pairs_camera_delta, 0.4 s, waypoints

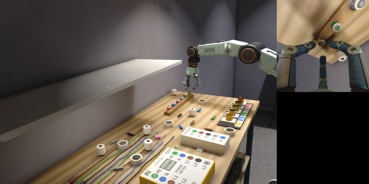R 352 -34 1444, -3 90 43, -90 -21 39, 41, tips 0 -28 146, 24 14 147, -25 15 147. Base. Camera 514, -9 -95 -30

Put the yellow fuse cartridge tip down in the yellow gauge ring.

position x=+2 y=+6 z=+2 rotation rx=+0.1 ry=-0.1 rz=+0.1 grip=-3 thumb thumb_x=+0 thumb_y=+1 thumb_z=+0 index index_x=-2 index_y=-1 index_z=-1 middle middle_x=+2 middle_y=-2 middle_z=-1 | base forward=+0 left=+0 turn_left=+0.0
